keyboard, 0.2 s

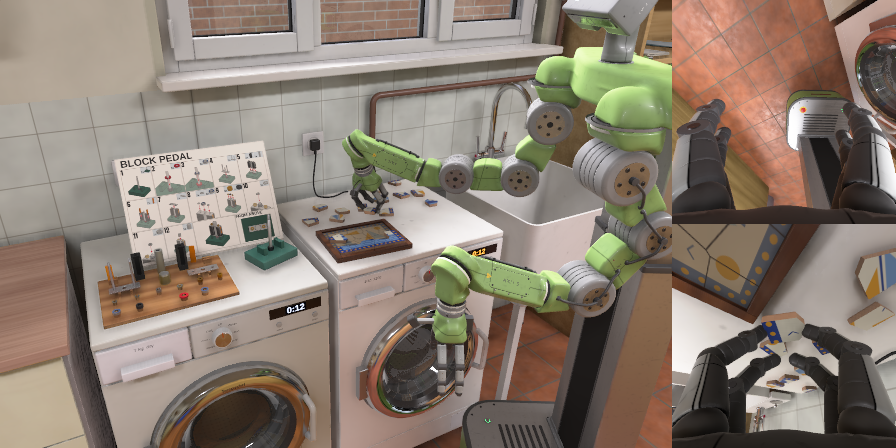R 116 695 1596, 23 92 32, -85 2 53, 36, tips 18 -25 147, 18 27 147, -18 13 144, -18 -12 143. L 236 792 911, 0 100 0, 5 0 100, 126, tips 18 74 147, 18 -74 147, -18 -74 147, -18 74 147. Base. Camera 1603, 0 43 90, 100 1 0

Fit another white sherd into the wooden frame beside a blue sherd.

R> d13 r2 s47 q21 l2 x15 thumb 0 3 -1 index 0 -4 -1 middle 0 -4 -2 ring 0 5 -2
